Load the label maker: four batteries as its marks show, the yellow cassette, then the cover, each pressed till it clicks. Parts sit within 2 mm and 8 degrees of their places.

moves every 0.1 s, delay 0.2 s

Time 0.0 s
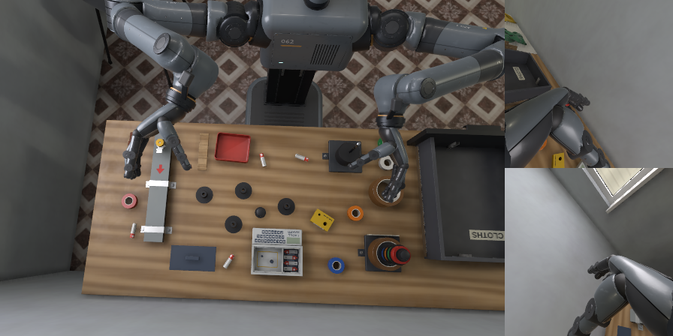C577 R450663291513522403401509489096t517487622i529606624m506607625r482607621e415686400 L571696290436533431423479561096t517513622i529394624m506393625r482393621e661685373

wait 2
Lr501511502
Lr504542495
Lr505563468
Lr504553450
Lr501526455
hold
Lr500501493
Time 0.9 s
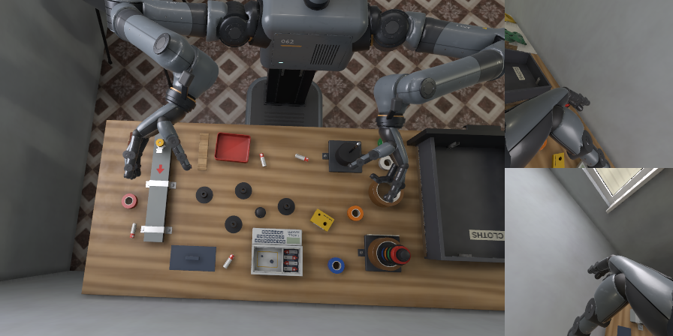C577 R450663291513522403401509489096t517487622i529606624m506607625r482607621e415686400 L571696290436534431423479561096t517513622i529394624m506393625r487455594e661685373

Lr500500495
R500499500 L500499500r500499496
R500495500e500496500 L500495500e500496500
R500491500e500491500 L500491500e500490500
R500487500e500486500 L500487500e500486500
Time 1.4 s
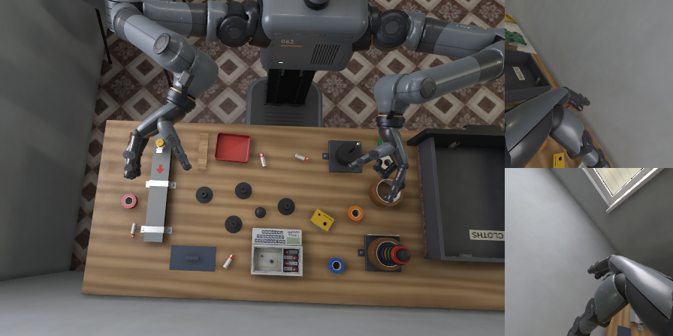C577 R450662291513522403401509489096t517487622i529606624m506607625r482607621e415686400 L571696290436534431423479561096t517513622i529394624m506393625r487460568e661685373

R500483501e500483500 L500483501e500483500
R500479501e500479500 L500478501e500480500
R500475500e501475500 L500475500e500478500
R501474500e501474501 L500475500e500478500
R501477500e501476501 L500477500e500479500
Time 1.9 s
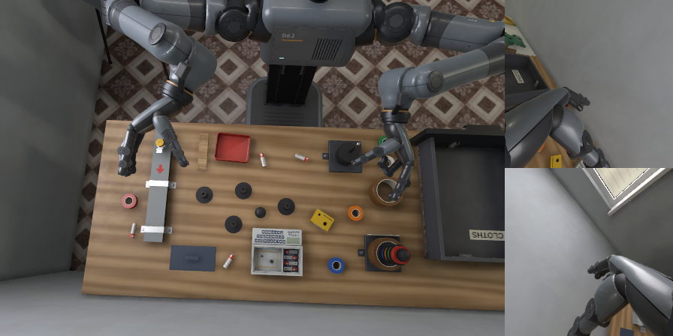C577 R450654291513522403401509489096t517487622i529606624m506607625r482607621e415678400 L571687290436533431423479561096t517513622i529394624m506393625r487460567e661677373

R500479500e500479500 L500478500e500480500
R500481500e500481500 L500481500e500480500
R500481500e500481500 L500481500e500481500
R500481500e500481500 L500481500e500481500
R500481500e500481500 L501481500e500481500
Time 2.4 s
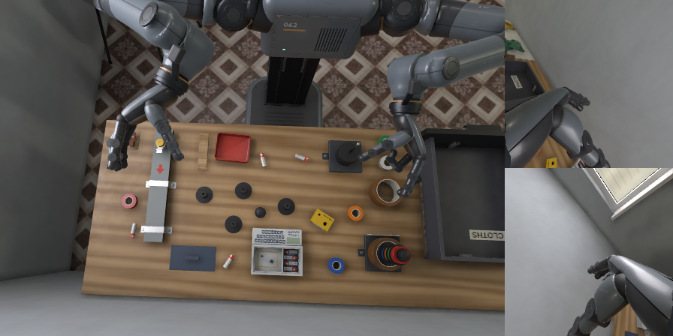C577 R450642291513522403401509489096t517487622i529606624m506607625r482607621e416666400 L571675290436534431423479561096t517513622i529394624m506393625r487460567e661666372

R500479500e500480500 L500480500e500480500
R500481500e500481500 L500482500e500480500
R500481500e500480500 L500480500e500480500
R500480500e500480500 L500480500e500480500
R500480500e500481500 L500480500e500480500
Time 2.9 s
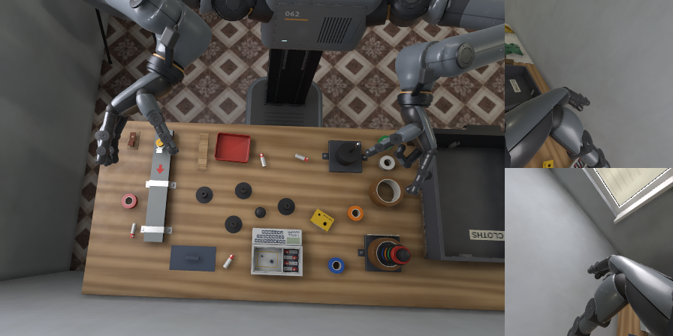C577 R450631291513522403401509489096t517487622i529606624m506607625r482607621e416655400 L571664290436533431423479561096t517513622i529394624m506393625r487460567e661655372

R500481500e500482500 L500481500e500481500
R500481500e500481500 L500481500e500482500
R500481500e500481500 L500482500e500482500
R500482501e500482500 L500482500e500482500
R500482501e500482500 L500482500e500482500
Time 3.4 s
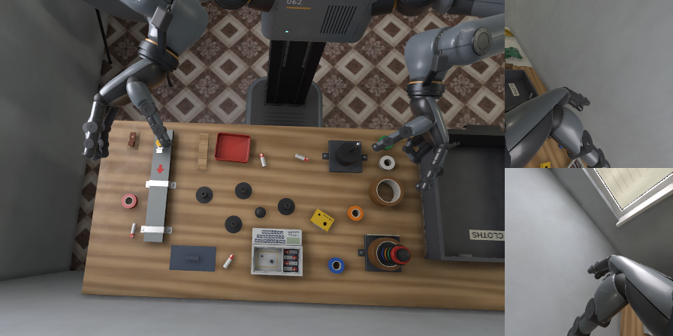C577 R450621291513522403401509489096t517487622i529606624m506607625r482607621e416644400 L571654290436534431423479561096t517513622i529394624m506393625r487460567e661645372

R500482500e500482500 L500482501e500482500
R500481500e500481500 L500482501e500481500
R500481500e500481499 L501481500e500480500
R500479500e500479500 L500478500e500479500
R500479500e500479500 L500479500e500479500
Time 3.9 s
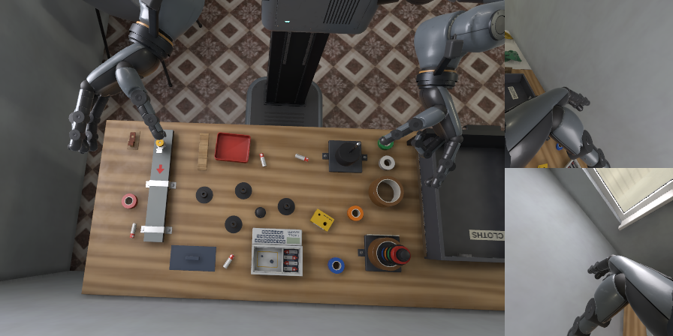C577 R450611291513522403401509489096t517487622i529606624m506607625r482607621e416634400 L571644290436534431423479561096t517513622i529394624m506393625r487460567e661635372

R500480500e500480500 L500480500e500479500
R500481500e500480500 L500480500e500480500
R500481500e500481500 L500480500e500480500
R500483500e499483499 L500483500e500481500
R501487500e498487498 L500488500e501483500
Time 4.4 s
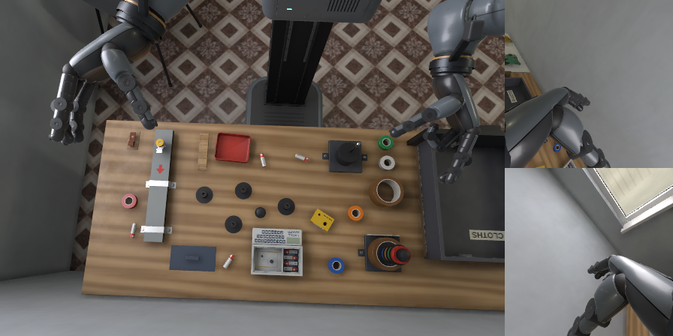C577 R450600291513522403401509489096t517487622i529606624m506607625r482607621e416623400 L571633290436533431423479561096t517513622i529394624m506393625r487460567e661624372

R501492500e499492499 L500492500e500489500
R500497500
hold
hold
hold
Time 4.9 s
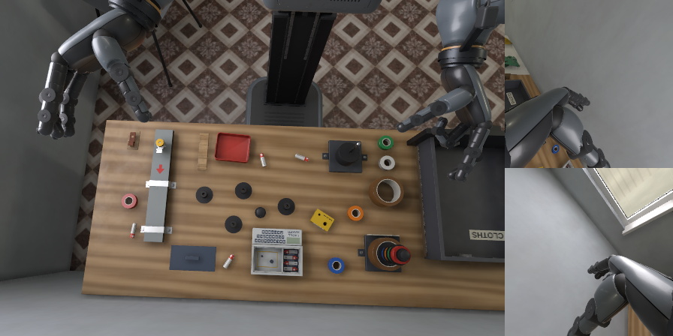C577 R450594291513522403401509489096t517487622i529606624m506607625r482607621e415618400 L571627290436534431423479561096t517513622i529394624m506393625r487460567e661617373

L493507493504497497500t500498501i500502501m500502500
L485517487509494494500t500493502i499507501m500508500
L479529491512492492500t500489502i499511501m500512500
L478539499513491492500t500490501i499512500m500512500
L481544511514490492500t500488500i499511500m500512500
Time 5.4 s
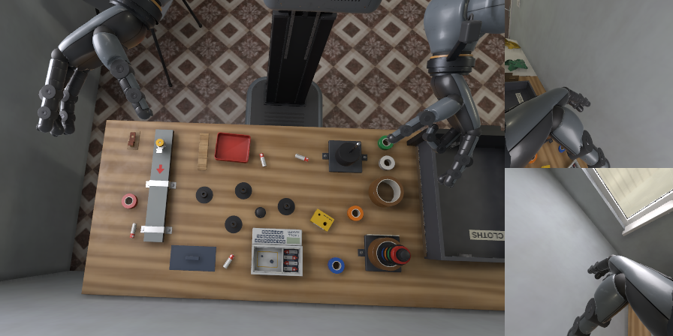C577 R450594292513522403401509489096t517487622i529606624m506607625r482607621e415618400 L567632287442543431419479555094t517509623i529399625m506398625r487460567e657620363

L485546521514489493500t500490500i499512500m500512500
L490545527513489495500t500489500i499512500m500512500e472502474
L493546529513489496500t500488500i499512500m500512500e474490480
L496546529513488496500t500489500i499512500m500512500e476487483
L497546529513488497500t500490500i499512500m500512500e474492484
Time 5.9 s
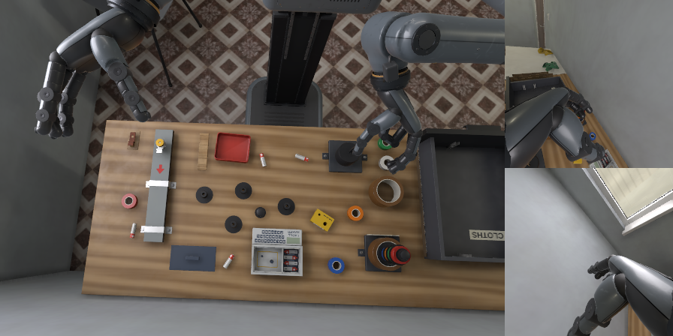C577 R450594291513522403401509489096t517487622i529606624m506607625r482607621e415617400 L559657296462566435408479533058t517492624i527418625m506417625r487460567e641626342

L499545530512488498500t500491500i500505500m500511500e475494486
L501544531512487499500t500491500i499505500m500505500e477493488
L503543532512487500500t500497499i500504499m500502499e479495490
L502543532512487501500t501481495i499514497m500510496r500500498e479498490
L500545530511487503500t500497500i500501500m500501500r500501500e479499491
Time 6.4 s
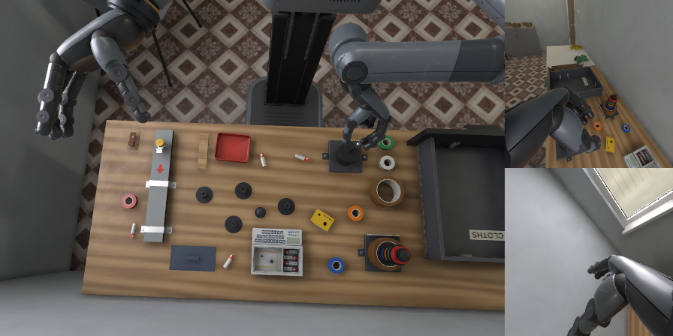C577 R450594291513522403401509489096t517487622i529606624m506607625r482607621e415617400 L560683313480581445402479505030t517477624i526430625m506432625r487460567e628621334

R500500500 L498547528511487504500t501488497i500504499m500505499r500500499e479502492
L496547526511487505500t499506502i500494501m500496502r500500501e485514492
L494547525510488507500i500497501
L493548526509489508500
L494547527509490509500
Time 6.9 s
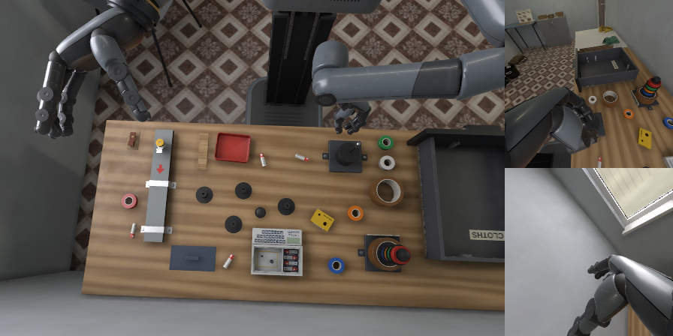C577 R450594291513522403401509489096t517487622i529606624m506607625r482607621e415618400 L559708329486589457406475477017t517469622i525435624m506435624r487460566e617624329

L493540527507492509500
L494532525505494508500
L495520520504497506500
L496509513502499503500
L498502506501499502500
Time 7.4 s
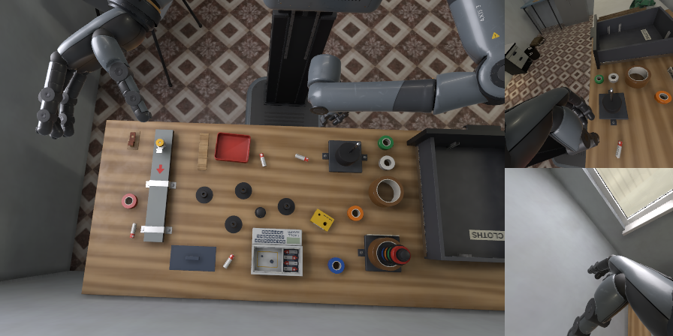C577 R450594291513522403401509489096t517487622i529606624m506607625r482607621e415617400 L556729343479592466416466459024t516473624i525433625m506433624r487460567e616641329

hold
hold
hold
L500500500 B503500500
B512500500
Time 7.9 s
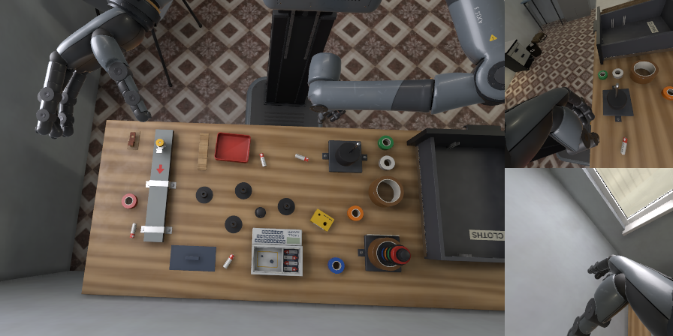C577 R450594291513522403401509489096t517487622i529606624m506607625r482607621e415617400 L555731345477592467417464458024t516473624i525433625m506433624r487460567e617644330

B524500500
B537500500
B547500499
B555500499
B559500499
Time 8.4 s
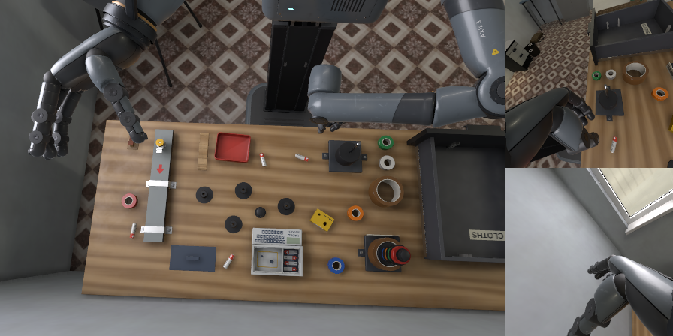C577 R449593281513521403401509489096t517487622i529606623m506607625r482607621e415617390 L554730335477591466417464458024t516473624i525433625m506433624r487460567e616644320

B561500499
B560500499
B556500499
B549500500
B540500500
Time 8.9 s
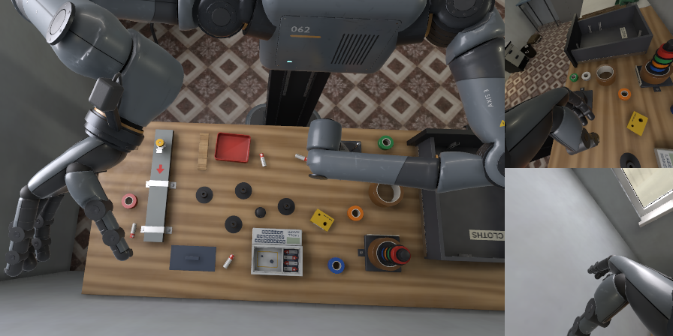C577 R447594247513522403401509489096t517487622i529606624m506607625r482607621e413617359 L552731301477592467417464458024t516473624i525433625m506433624r487460567e614644289

B529500500
B516500500
hold
hold
hold
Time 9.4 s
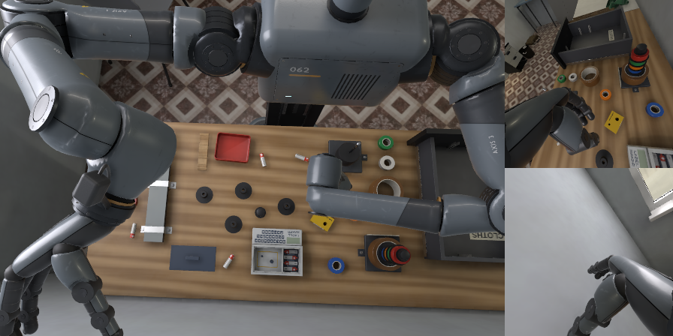C577 R446595229513522403401509489096t517487622i529606624m506607625r482607621e412617340 L551731284477592468417464458024t516473624i525433625m506433624r487460567e613644269

hold
hold
hold
hold
hold
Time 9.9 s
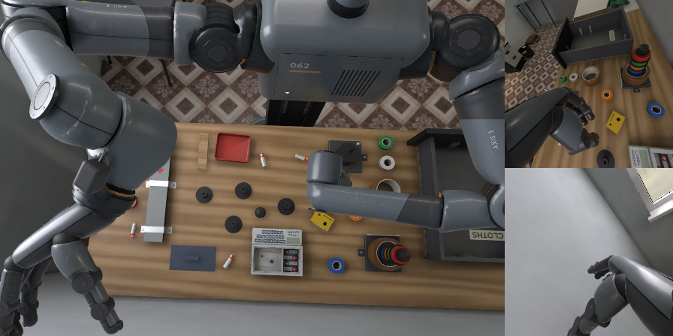C577 R446594231513522403401509489096t517487622i529606624m506607625r482607621e412617340 L551731285477592467417464458024t516473624i525433625m506433624r487460567e613644269

hold
hold
hold
Rr501494501
Rr503467498
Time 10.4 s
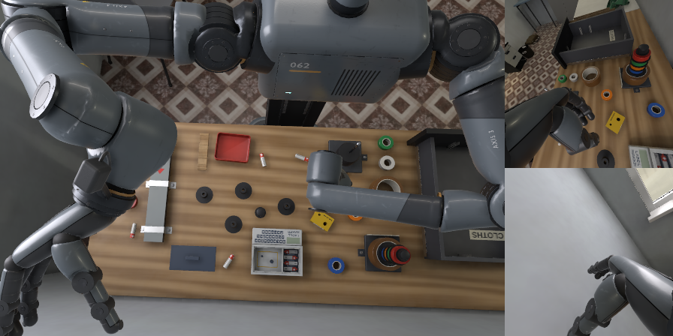C577 R446594232513522403401509489096t517487622i529606623m506607625r482607621e412617340 L551731286477592467417464458024t516473624i525433625m506433624r487460567e613644269

Rr505439475
Rr504444454
Rr502468450
Rr500491471
hold
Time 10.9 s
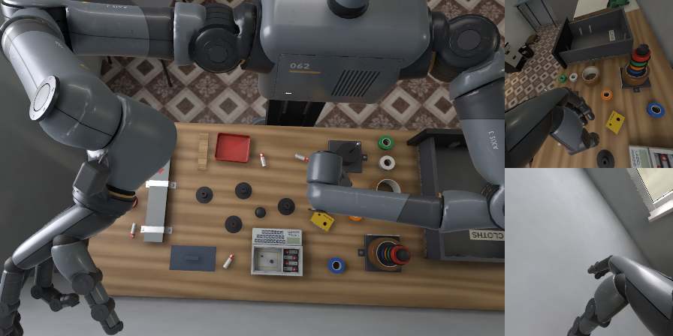C577 R446594232513522403401509489096t517487622i529606624m506607625r487543589e412617340 L551731286477592467417464458024t516473624i525433625m506433624r487460567e613644269

Rr500500495
R501507501501501497500t500505501i500496501m500495500 L499503504499499502500
R504521503504503492500t500510502i499490501m500489500 L497510514498496507500
R506537505508506486500t500513502i499489501m500488500 L496516521499493511500
R507550506512509480500t500512501i499488500m500488500e499509487 L496519524500491512500
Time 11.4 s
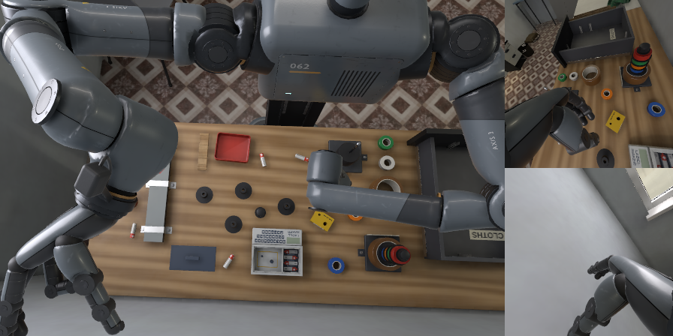C577 R447596232512522403401513490096t517489622i529603624m506604625r487541567e412618340 L551732287475591466418462457024t516473624i525433625m506433624r487460567e613644269

R508557505514511475500i499489500m500488500e499520477 L495520525502490513500
R508560504514513471500i499489500m500488500e500527473 L495521524504489512500
R507560504514516469500i499488500m500488500e501522478 L495520523507488511500
R506559505515519469500t500502498i499488500m500488500e502513484 L494520523509488509500
R507557505515520469500t500508499i499488500m500488500e502511488 L494519523511489507500
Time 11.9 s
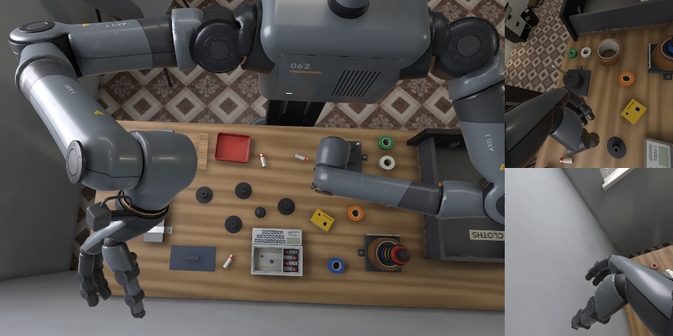C577 R451625234508539408417554516065t517504625i527585625m506585625r487541567e412625332 L548742300463585463438447442024t516473624i525433625m506433624r487460567e619654274

R507555505514522468500t500510500i499488500m500488500e502518489 L494517522512489505500
R506554505513523469500t500511500i499494500m500495500e502527492 L494517521513489503500e504510505
R506553504512524470500t500511500i500495500m500495500 L493516522514490501500e500518510
R505552503511526470500t500511500 L492515521514491498500
R505551504511527471500t500511500 L493514522514492497500
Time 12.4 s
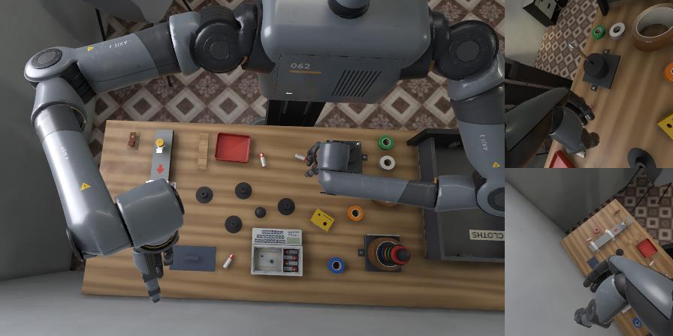C577 R454656237502559419473578556039t517514624i526569625m506570625r487541567e412635325 L545752312462588473458457420024t516473624i525433625m506433624r487460567e623663280

R506550505510528472500t500510498i500494498m500494498r500500499 L494510519512494497500
R507551505509529473500t500501500i500500499m500499500r500499500 L496505514508496498500
R506551504509530474500t500501500i500501500m500501500 L498502508504498499500
R505550504509530475500r500500501 L499501504
R506551504508531476500e509537522
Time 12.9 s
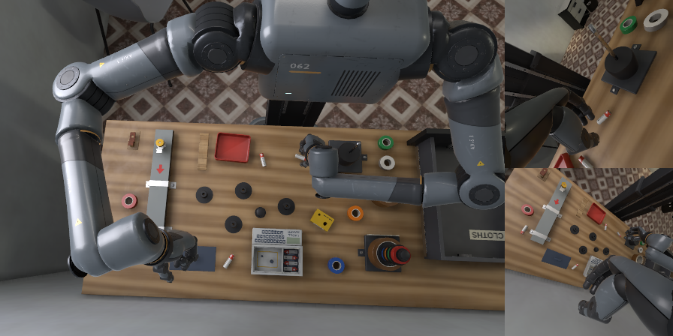C577 R458685239498573432546561564022t517526623i525565624m506565624r487540566e414652328 L541758322468594488467477409024t516473624i525433625m506433624r487460567e621673284

R506553505507532477500e512538525 L501500500500500499500
R507554505506533478500 L501500500
R507555505506533479500 L500500500500500500500
R507557506506533480500
R507559506506534480500
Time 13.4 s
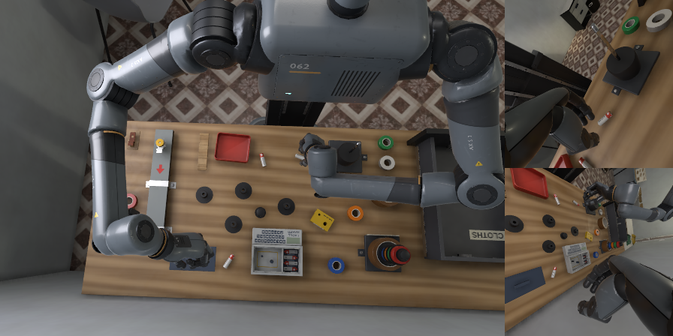C577 R461714242496584445594521526025t517526624i525567625m506567624r487540567e419672340 L541758323469594488466478408024t516473624i525433625m506433624r487460567e620673284

R507560506505533482500
R508560507504531484500e533533526
R509557507503528486500e535530522
R509550507502523489500e532523516
R508539506502516493500e526516511
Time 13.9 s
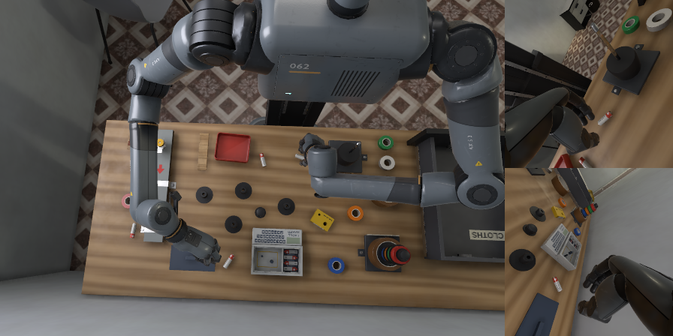C577 R465747245498590457594487467024t517526624i525567625m506567624r487540567e433689355 L541758323469594488467478408024t516473624i525433625m506433624r487460567e620673284

R506524504501509496500e517510506
R504511502500504498500
R502504501
hold
hold
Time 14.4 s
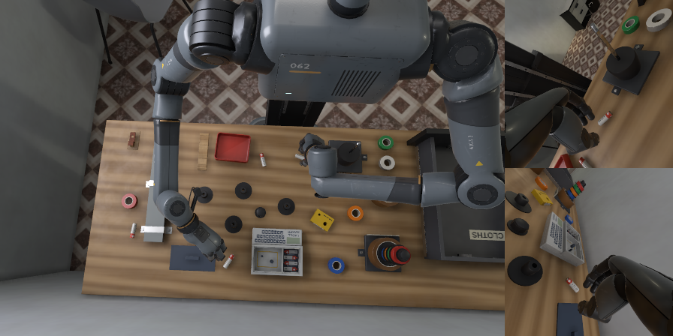C577 R469762247499592460582478448024t517526624i525567625m506567624r487540567e445697360 L541758322469594488467478408024t516473624i525433625m506433624r487460567e620673284

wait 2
L501508504502500495500
R500500500500501500500 L501517507504500489500
L501522509506500486500
R500500500500500500500 L501523508506500485500
L501522508505500486500
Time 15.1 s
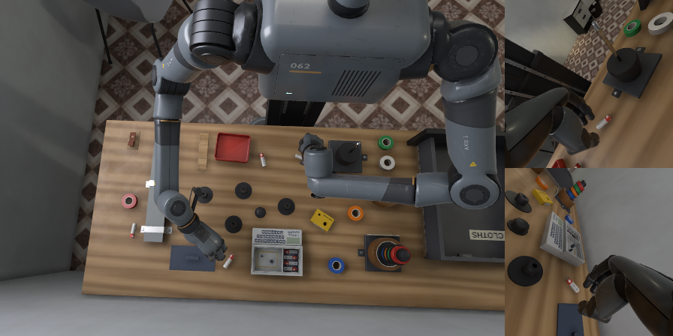C577 R469762247498592460582478447024t517526624i525567625m506567624r487540567e445697360 L542761324477597491465483408024t516473624i525433625m506433624r487460567e616676285

L501521507504500489500
L501519505503500493500
L501516502501500496500t500496500i500503500m500502500
L500514501t500494500i499505500m500505500
L500513500500500500500i499506500
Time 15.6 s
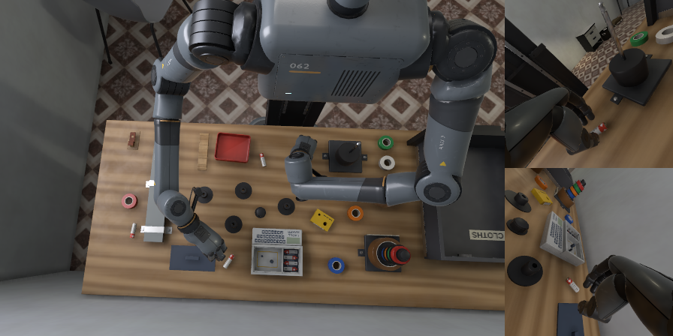C577 R469762247498592460582478447024t517526624i525567625m506567624r487540567e445697360 L543773328499600500463499407024t516473624i525433625m506433624r487460567e604684288

L500508500t500495500i499506500m500505500
Lt500496500i499506500m500505500
R500500500 Lt500495500i499506500m500505500
L500504499t501500500m500501500
Lt501492497i500505498m500502498r500500499
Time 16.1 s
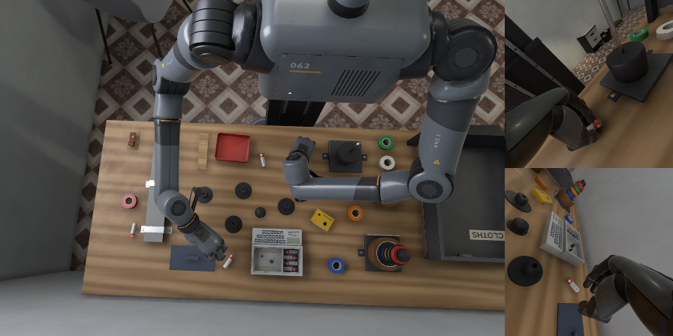C577 R469762247498592460582478447024t517526624i525567625m506567624r487540567e445697360 L543778329500600500463500407012t516468624i525439625m506439625r487460567e602686290

Lt502484495i499508497m500506497r500500497
Lt502478492i499510495m500508496
Lt502480493i499511496r500500497
Li499512496m500509496r500500497
Lr500500497
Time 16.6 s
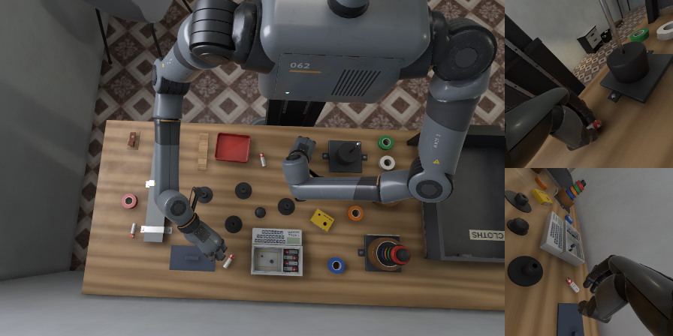C577 R469762247498592460582478447024t517526624i525567625m506567624r487540567e445697360 L544778329501600501463501407009t516466623i525441625m506441624r487460564e602687290

L499501497r500500497
L499490493496496503500
L499478489493490506500r500499497
L499473486491482509500
L499475484490476511500
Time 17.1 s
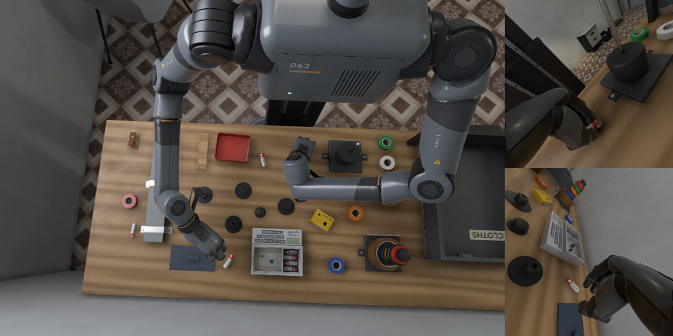C577 R469762247499592460582478447024t517526624i525567625m506567624r487540567e445697360 L543776328499600498465498406008t516465623i525441625m506441624r487460560e603685289

L499479481491474513500r500499498
L498483479493473514500
L497487478496473514500
L497489477498473515500
L498491477500473515500
